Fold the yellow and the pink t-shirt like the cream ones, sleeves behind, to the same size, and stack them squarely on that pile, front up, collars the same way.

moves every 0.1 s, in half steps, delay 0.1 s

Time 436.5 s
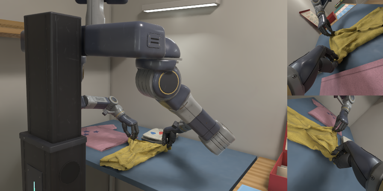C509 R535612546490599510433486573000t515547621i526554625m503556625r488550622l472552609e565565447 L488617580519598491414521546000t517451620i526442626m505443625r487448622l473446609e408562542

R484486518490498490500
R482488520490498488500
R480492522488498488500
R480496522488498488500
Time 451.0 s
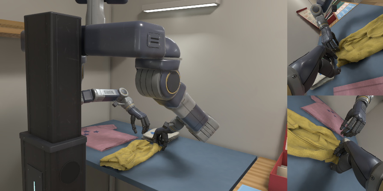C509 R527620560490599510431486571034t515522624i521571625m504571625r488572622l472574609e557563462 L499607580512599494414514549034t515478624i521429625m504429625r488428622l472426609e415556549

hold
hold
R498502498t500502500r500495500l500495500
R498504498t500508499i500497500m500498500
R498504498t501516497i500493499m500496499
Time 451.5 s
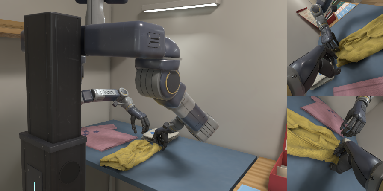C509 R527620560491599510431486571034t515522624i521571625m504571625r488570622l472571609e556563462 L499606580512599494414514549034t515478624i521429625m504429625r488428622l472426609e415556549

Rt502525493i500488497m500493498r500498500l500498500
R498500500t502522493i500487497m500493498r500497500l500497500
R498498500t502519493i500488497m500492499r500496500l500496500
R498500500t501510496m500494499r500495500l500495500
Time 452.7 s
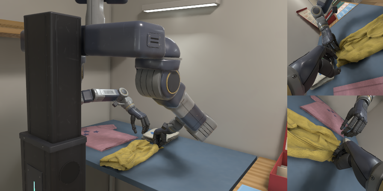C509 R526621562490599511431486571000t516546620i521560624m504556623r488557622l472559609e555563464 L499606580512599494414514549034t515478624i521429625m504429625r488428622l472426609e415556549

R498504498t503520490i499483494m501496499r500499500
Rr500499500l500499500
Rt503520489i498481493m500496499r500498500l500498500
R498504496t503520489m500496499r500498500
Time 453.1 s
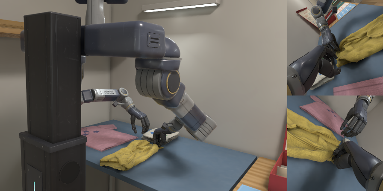C509 R525621562490599511431485571000t516548619i522560625m505553622r488556622l472558609e555563464 L499606580512599494414514549034t515478624i521429625m504429625r488428622l472426609e415556549

Ri498480492r500498500l501498500
Rt505521489m500497499r500498500
Ri501479492m500497499l500498500
hold
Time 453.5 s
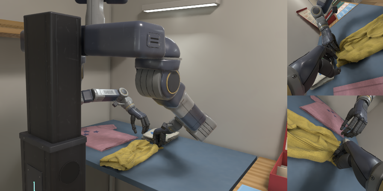C509 R525621562490599511431485571000t515549620i520560625m504552623r488553622l473555609e555563464 L499606580512599494414514549034t515478624i521429625m504429625r488428622l472426609e415556549

Rm500496498r500499500
Rt503521488i497478491r500499500l500499500
Rm500496498
Rr500499500
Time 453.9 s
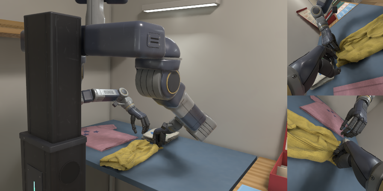C509 R525621562490599511431485571000t513550619i517560625m504551623r488552622l472554609e555563464 L499606580512599494414514549034t515478624i521429625m504429625r488428622l472426609e415556549

hold
R502504498
R502502498500500500500 L502500496500502500500
R502500496502500502500 L504504494
R502498496504502504500 L508508492
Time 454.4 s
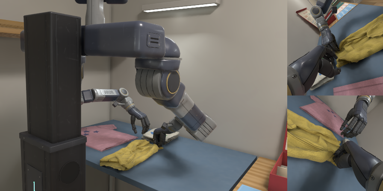C509 R525621562489599511431484571000t514550619i517561625m504551623r488551622l472554609e555563463 L500607580512599493414514550034t515478624i521429625m504429625r488428622l472426609e415556549

R502498496508502506500 L510512490
R502496494510502508500 L512514488498500500500
R502496494510502508500 L512514488e510500502
R502496496510500508500 L510514490500500498500
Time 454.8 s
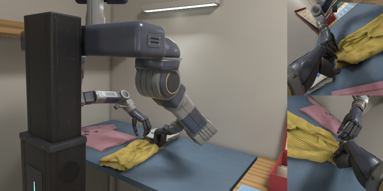C509 R525620562484597518434476571000t514550619i517561625m504551623r488551622l472554609e555567460 L502610578512599492414515549034t515478624i521429625m504429625r488428622l472426609e417557548

R502494496508500510500 L508516492
R502496494508502510500 L508518492
R502496494510502508500 L506518492
R500496496510502508500 L506518492
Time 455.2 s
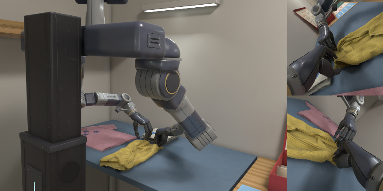C509 R526620561478594525436467569000t514550619i517561625m504551623r488551622l472554609e554570456 L504615577513599492414515549034t515478624i521429625m504429625r488428622l472426609e418559548

R502496496510502508500 L506518492
R502496496508500508500 L504516494
R502496496506500506500 L502514496
R500498496504500504500 L502508496
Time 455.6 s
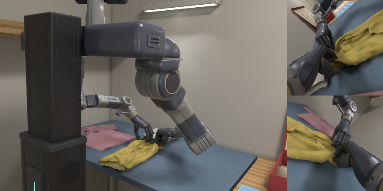C509 R526619561472591531439459568000t514550619i517561626m504551623r488551622l472554609e553573454 L505619576513599492414515549034t515478624i521429625m504429625r488428622l472426609e420561547

hold
L500498498
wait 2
L500500498
L500502498
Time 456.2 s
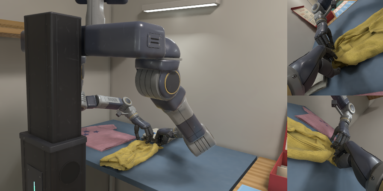C509 R526619561472591531439458567000t514550619i517561626m504551623r488551622l472554609e552573454 L505619576513599492414515549034t515478624i521429625m504429625r488428622l472426609e420561547

L500504496
L500504496
L500504496
L500506496
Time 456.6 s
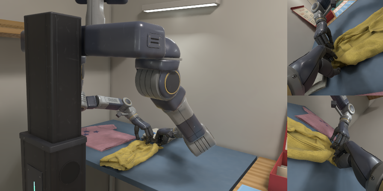C509 R526619561472591531439458567000t514550619i517561626m504551623r488551622l472554609e552573454 L505620576513599492414515549034t515478624i521429625m504429625r488428622l472426609e420561547

hold
L500504498
hold
hold
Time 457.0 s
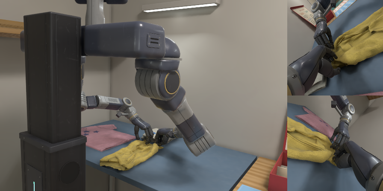C509 R526619561472591531439458567000t514550619i517561626m504551623r488551622l472554609e552573454 L505620576513599493414515549033t515477624i521429625m504429625r488428622l472426609e420561547

L500504496t500498500r500506500l500506500
L502504496t500493499i499503500m500502500
Lt501487497i499506499m500504499
Lt501484496i499508498m500505499r500502500
R500498498 Lt501487497i500507499m500505499r500502500l500502500
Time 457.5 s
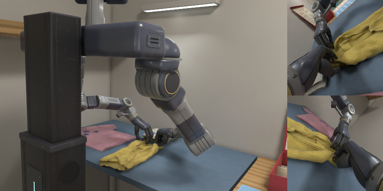C509 R526619561472591531439458567000t514550619i517561626m504551623r488551622l472554609e552573454 L505620576513599492414515549021t516469623i521433625m504431625r488434622l472432609e421561547

L502498494t501492498i500506499m500504499r500503500l500503500
L500500494t500498500i500503500m500503500r500503500l500503500
L500504496t499503501i500501500r500503500l500504500
L500504498t499505502i500499501r500503500
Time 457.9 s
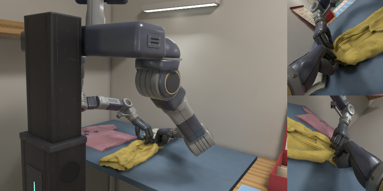C509 R526619561472591531439458567000t514550619i517561626m504551623r488551622l472554609e552573454 L506621575513599492414515549007t516460621i521439624m504436624r488437622l472435609e421562546

L500504498t499506503m500500501l500503500
L500506498t499506502i500498501r500502500
Lr500502500
L500504498t499507502r500501500
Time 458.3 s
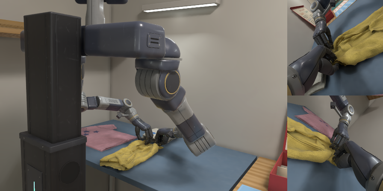C509 R526619561472591531439458567000t514550619i517561626m504551623r488551622l472554609e552573454 L506621575513599492414515549009t516462622i521438625m504437625r488440622l472438609e421562546

Lt499508502i500498500m500499500r500497500l500497500
L500504498t499508503i500499501r500496500l500496500
Lm500499501r500495500l500496500
Lt499504501r500502500l500502500
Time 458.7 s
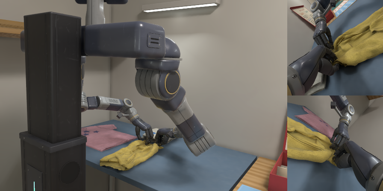C509 R526619561472591531439458567000t514550619i517561626m504551623r488551622l472554609e552573454 L506621575513599492414515549012t516463622i521436625m504436625r488437622l472435609e421562546

L500506498t500495499i500505498m500503499r500504500l500505500
Lt500488496i500509497m500506498r500505500
L500504496t500490497i500507497m500505498
Lt501487495i500508498m500505499
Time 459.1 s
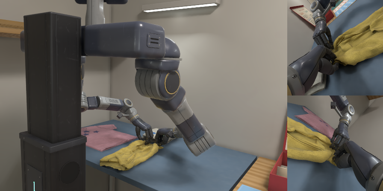C509 R526619561472591531439458567000t514550619i517561626m504551623r488551622l472554609e552573454 L506621575513599492414515549004t516459621i521440624m504439624r488441622l472439609e421562546

Lt501487495r500501500
L500504496t501488495
Lt501489496r500502500l500502500
Lt500492497i500506498
Lt500494499i500505499
Lt501489496i500508497m501504499r500501500
L500506496t501488495l501501500
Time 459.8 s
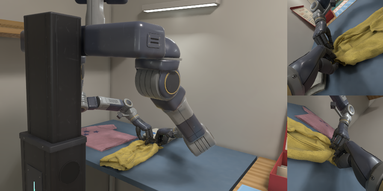C509 R526619561472591531439458567000t514550619i517561626m504551623r488551622l472554609e552573454 L507621575514599492414516549002t517458622i521440625m504441624r488444622l472442609e421562546

Lt502479490i499514495m501507498r500501500
Lt503474486i499517493m500508497
L500506496m500508497l500501500
Lt503474486i499518493m500509497r500501500
L500506496
Lt502473486r500501500l500501500
Li498519493r500501500
Lm500509496r500501500l500501500
Lt502472485r500501500l500501500
Li497519492m501510496r500501500l500501500
L498506496r500501500l500501500
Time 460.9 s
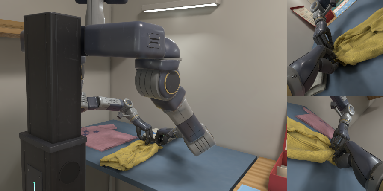C509 R526619561472591531439458567000t514550619i517561626m504551623r488551622l472554609e552573454 L507621575514599492414516549001t517458622i523441625m503442624r488446622l472444609e422562546

hold
hold
hold
R500494498 L498500498498500500500
R500490498498500498500 L498494500498500498500
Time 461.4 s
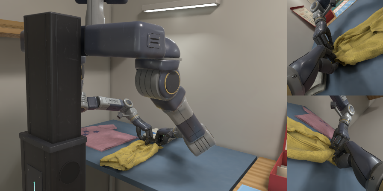C509 R526618561472591531439458567000t514550619i517561626m504551623r488551622l472554609e552573454 L507621575514599492414516549001t517457622i521441625m505442625r488447622l472445609e422562546

R500486500496502496500 L496486502498498496500
R500484500496502496500 L494480502496496494500
R500480500496500496500 L496478502496496492500
R502480500496500496500 L498478502496496492500
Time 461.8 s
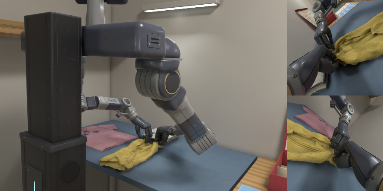C509 R526615562475593528438462569000t514550619i517561626m504551623r488551622l472554609e554571455 L506617575518598489414521547001t517457622i521441625m505442625r488447622l472445609e420562546

R502482502 L498478502496496494500
R502480504498502498500 L498480502498496496500
R502480504498502498500 L500480504498496496500
R504482504498502498500e512482510 L500478504498496496500
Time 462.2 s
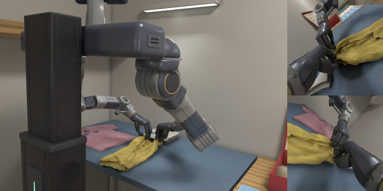C509 R527611563477594526438465571000t514550619i517561626m504551623r488551622l472554609e556569456 L506613577523597488414526544001t517457622i521441625m505442625r488447622l472445609e418562545

R502482504498502498500e510482512 L500478506498496496500
R504480506498502498500 L502480506498496496500
R502484506498502498500 L504482506498496496500
R502484506498502498500 L504482506500496496500
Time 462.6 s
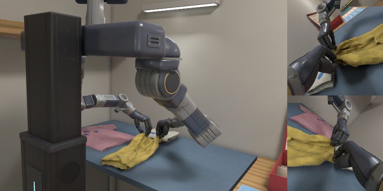C509 R527608565479595525439467572000t514550619i517561626m504551623r488551622l472554609e558565458 L507609578526596487413529541001t517457622i521441625m505442625r488447622l472445609e418562545

R500488504498502498500 L504484504
R500492502 L502488502500498498500
R500494500 Li499520492
R500496498500500500500 L500498498
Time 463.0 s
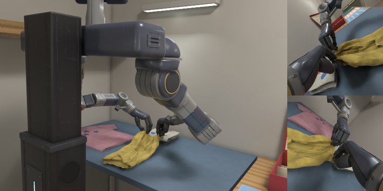C509 R528606566480595524439469573000t514550619i517561626m504551623r488551622l472554609e558564459 L507606580528595487413531539001t517457622i523441626m505442625r488447622l472445609e417562546

hold
Lt502471485r500501500l500501500
hold
Lm500511495
Lt502471484
Lm500512495
R502494498 L500494498i495520491
R502488498 L498488500500498500500
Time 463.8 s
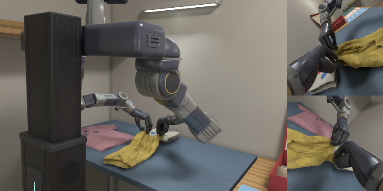C509 R528606566480595524439469573000t514550619i517561626m504551623r488551622l472554609e558564459 L507606580528595487413531539001t518457623i525441626m504441626r488448622l472446609e418561546

R502480498502500502500 L498480500498496498500t502470484r500501500
R502476498 L498474502498496496500e492490506
R504474500502502502500 L498472504500496496500l500501500
R506476502504502502500 L496474506500496496500
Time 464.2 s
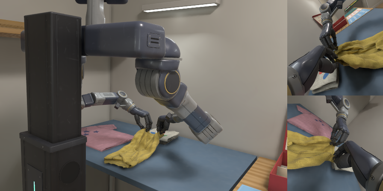C509 R528602566479595525440468573000t514550619i517561626m504551623r488551622l472554609e559563459 L507602580530595487413533537001t518457623i525441626m504441626r488449622l472446609e415560546

R506476506504502502500 L500476508498496496500
R508478510502502502500 L504478510
R510482512502502502500 L506482512498498498500
R510486516504502502500 L508484516498496496500
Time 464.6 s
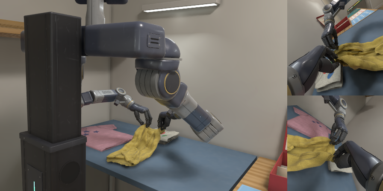C509 R530597569478594527441465573000t514550619i517561626m504551623r488551622l472554609e559561461 L507597583532594487413535534001t518457623i525441626m504441626r488449622l472447609e416559547

R508488516 L510486518500496496500
R508490514502500502500 L508490514500496498500
R506492508502500502500 L506494508
R502496502
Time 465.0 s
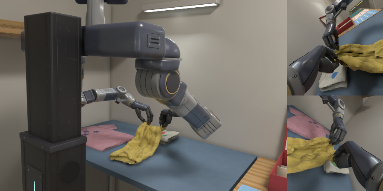C509 R532595573477593529442463573000t514550619i517561626m504551623r488551622l472554609e558560464 L509595587535593487413537531001t518457623i525441626m504441626r488449622l472447609e418557549

L500496498
hold
hold
hold
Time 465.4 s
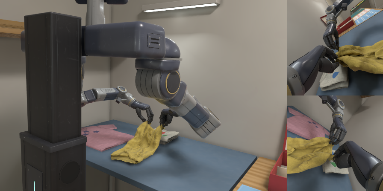C509 R532595573477593529443463573000t514550619i517561626m504551623r488551622l472554609e558559464 L509595587535593487413537531001t518457623i525441626m504441626r488449622l472447609e418557549

hold
R500498494
hold
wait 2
B503500500
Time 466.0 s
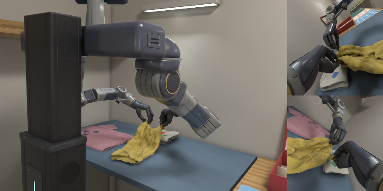C509 R532595573477593529442463573000t514550619i517561626m504551623r488551622l472554609e558560463 L509595587535593487413537531001t518457623i525441626m504441626r488449622l472447609e418557549

B512501500
B524503500
B534504500
B541504500
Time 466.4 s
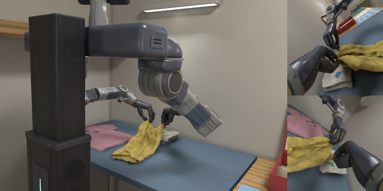C509 R537594580477593530443463573000t514550619i517561626m504551623r488551622l472554609e563560472 L514594595535593487413537531001t518457623i525441626m504441626r488449622l472447609e424557557

B543504500
B540504500
B533504500
B523503500
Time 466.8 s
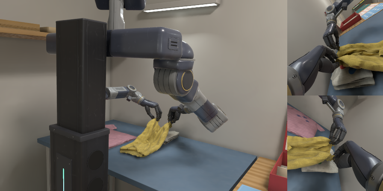C509 R547595596477593529443463573000t514550619i517561626m504551623r488551622l472554609e573560486 L524595611535593487412537531001t518457623i525441626m504441626r488449622l472447609e433557572

B511501500
hold
R498496492
hold
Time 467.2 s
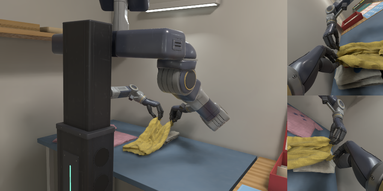C509 R548595598477593529442463573000t514550619i517561626m504551623r488551622l472554609e575560488 L525594612535593487413537531001t518457623i525441626m504441626r488449622l472447609e434557574

hold
hold
hold
hold
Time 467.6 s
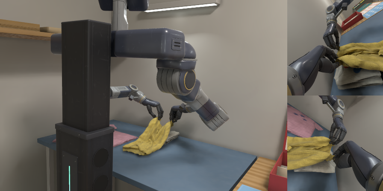C509 R548595598477593529443463573000t514550619i517561626m504551623r488551622l472554609e574560489 L525595613535593487413537531001t518457623i525441626m504441626r488449622l472447609e434557574

hold
L500498496
hold
L500498498
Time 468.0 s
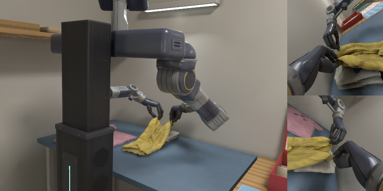C509 R548595598477593529442463573000t514550619i517561626m504551623r488551622l472554609e574560489 L525595613535593487413537531001t518457623i525441626m504441626r488449622l472447609e434557574

hold
hold
R502498500 L502498500
R504500504500502500500 L506500504
R508502508498504498500 L510504508502498502500
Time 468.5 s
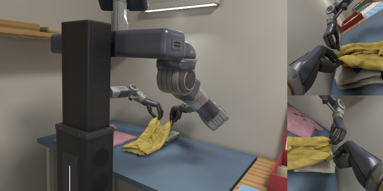C509 R548595599477593529443463573000t514550619i517561626m504551623r488551622l472554609e574559490 L526595613535593487413537531001t518457623i525441626m504441626r488449622l472447609e436557575

R512506512498504498500 L512506514
R512508514498504498500 L510508516502498502500
R510510512498506498500 L510510512502498502500
R508510510 L510510510502498502500
